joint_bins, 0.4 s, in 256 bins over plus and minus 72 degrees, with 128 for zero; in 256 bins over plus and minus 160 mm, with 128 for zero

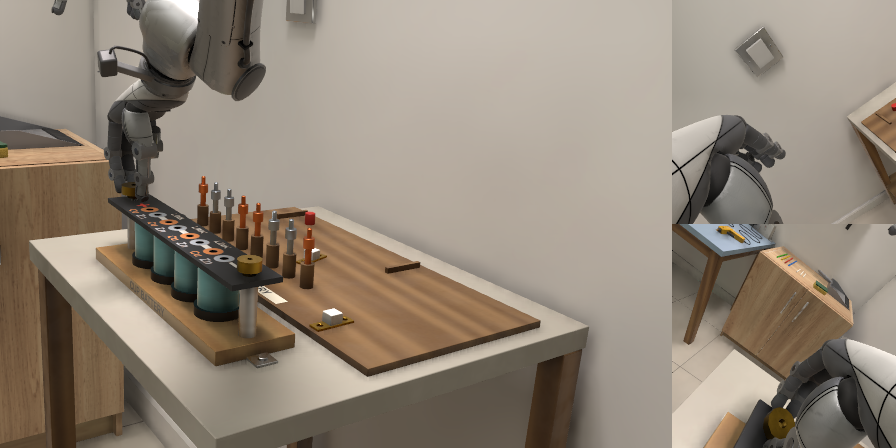R joints 125 47 -127 115 -13 20 114, 472 39 100, 0 -1 -100, 0 100 -1, 28, tips 15 28 135, 26 72 135, 7 72 135, -11 47 61. L joints 77 90 -36 125 91 -91 57, 540 342 305, 0 0 -100, -100 0 0, 104, tips 9 10 133, 25 -112 135, 6 -113 135, -11 -113 131. Torso joints 588. Base. Camera 110 -868 343, 58 76 -28, 81 -59 7

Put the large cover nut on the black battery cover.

113 114 146 95 121 192 71 80 128 126 128 128 130 128 128 130 128 128 128 128 128 128 128 128 128 128 128 255 128 128 128 128 128 128 128 128 128 128 128 128 128 128 128 128
